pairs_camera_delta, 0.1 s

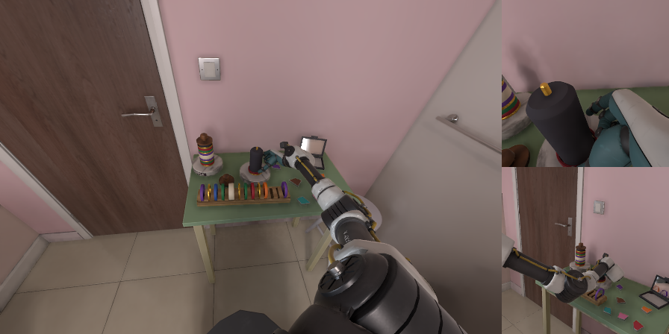R 43 -15 900, -79 47 39, -3 -67 74, 56, tips 15 -2 125, 15 95 126, 6 44 72, -10 41 61, -22 39 57. Head -41 38. Camera 650, 4 -75 -66

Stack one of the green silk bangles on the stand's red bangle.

position x=+8 y=-30 z=-26 rotation rx=+1.2 ry=+6.1 rz=-5.9 grip=+1 thumb thumb_x=+0 thumb_y=+0 thumb_z=+0 index index_x=+0 index_y=+0 index_z=+0 middle middle_x=+0 middle_y=+0 middle_z=+1 ring ring_x=+0 ring_y=+0 ring_z=+2 little little_x=+1 little_y=+0 little_z=+2
